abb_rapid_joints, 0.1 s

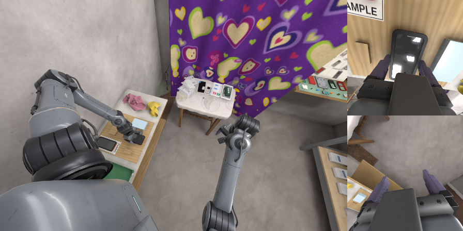R joints 32 -14 -28 79 11 -114 21, 535 19 286, 0 0 -100, 0 -100 0, 94. L joints -18 82 -54 108 -20 -24 -142, 125 459 32, 0 0 -100, 83 56 0, 79. Torso joints 756. Base. Camera 200 51 911, 29 37 -88, 79 -61 0
T_ROB_R: MoveAbsJ [32.4,-13.8,-28.1,78.8,10.8,-113.8,20.9], vmax, fine, tool0;
T_ROB_R: g_MoveTo 94.0;
T_ROB_L: MoveAbsJ [-17.9,82.4,-53.6,108.1,-20.1,-24.2,-142.1], vmax, fine, tool0;
T_ROB_L: g_MoveTo 78.5;
Set_torso [756.2];
Set_base [0.0,0.0,0.0];

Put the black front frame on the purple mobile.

T_ROB_L: MoveAbsJ [-17.8,82.3,-53.7,107.9,-20.1,-24.2,-142.7], vmax, fine, tool0;
T_ROB_L: g_MoveTo 93.5;
Set_base [-0.2,-0.1,0.0];
